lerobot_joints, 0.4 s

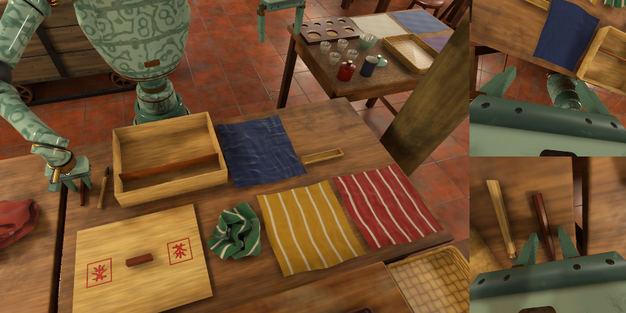R joints 54 48 -67 78 91 -89 60, 494 -354 13, 1 -1 -100, -12 -99 1, 37. L joints 120 64 -95 103 140 -120 80, 465 348 383, 14 0 -99, -1 -100 0, 110. Torso joints 369. Base. Camera 1120 -106 813, -54 27 -80, 41 91 3
{"right_j1.pos": 54.3, "right_j2.pos": 48.0, "right_j3.pos": -67.4, "right_j4.pos": 77.5, "right_j5.pos": 91.5, "right_j6.pos": -89.2, "right_j7.pos": 60.3, "right_grip.pos": 33, "left_j1.pos": 119.7, "left_j2.pos": 63.7, "left_j3.pos": -95.0, "left_j4.pos": 103.3, "left_j5.pos": 140.2, "left_j6.pos": -120.3, "left_j7.pos": 80.5, "left_grip.pos": 100, "t1.pos": 369.3, "forward.pos": 0.0, "left.pos": 0.0, "turn_left.pos": 0.0}

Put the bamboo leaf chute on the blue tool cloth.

{"right_j1.pos": 54.3, "right_j2.pos": 48.1, "right_j3.pos": -67.4, "right_j4.pos": 77.7, "right_j5.pos": 91.6, "right_j6.pos": -89.4, "right_j7.pos": 60.4, "right_grip.pos": 28, "left_j1.pos": 119.7, "left_j2.pos": 63.7, "left_j3.pos": -95.0, "left_j4.pos": 103.3, "left_j5.pos": 140.2, "left_j6.pos": -120.3, "left_j7.pos": 80.5, "left_grip.pos": 100, "t1.pos": 369.3, "forward.pos": 0.0, "left.pos": 0.0, "turn_left.pos": 0.0}
